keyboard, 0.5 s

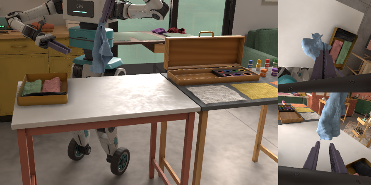R -389 413 1749, 89 34 -30, -32 0 -95, 27. L -169 222 1624, -31 95 -9, -72 -30 -63, 2. Base. Camera 618, 1 35 94, 100 -3 0

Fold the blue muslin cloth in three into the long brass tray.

L> a1 w3 k3 e9 l1 x1
